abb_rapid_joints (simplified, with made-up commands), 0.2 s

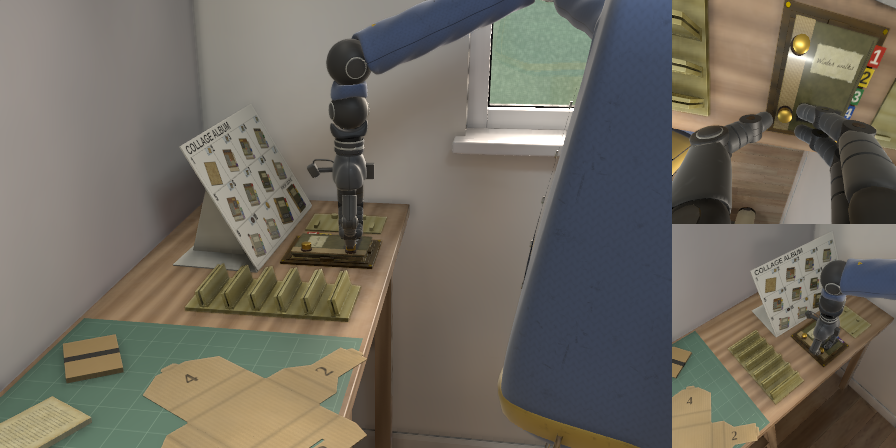R joints 113 55 -129 107 -67 5 -161, 712 -435 65, 1 -1 -100, 50 -86 1, 30, tips 0 -27 176, 15 26 178, -15 26 178. Torso joints 672. Base. Camera -86 861 654, 51 -79 -35, -85 -53 -2
MoveAbsJ [112.8,55.0,-129.3,107.0,-67.1,5.4,-161.4], v10, fine, tool0;
g_MoveTo 30.0;
Set_thumb [0.0,-26.7,176.3];
Set_index [15.2,25.7,177.8];
Set_middle [-15.2,25.9,177.9];
Set_torso [671.9];
Set_base [0.0,0.0,0.0];

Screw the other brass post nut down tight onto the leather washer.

MoveAbsJ [111.8,54.9,-129.3,107.0,-66.5,4.8,-161.0], v60, fine, tool0;
g_MoveTo 21.5;
Set_thumb [0.0,-22.8,176.3];
Set_index [15.2,21.7,177.8];
Set_middle [-15.2,21.0,177.9];
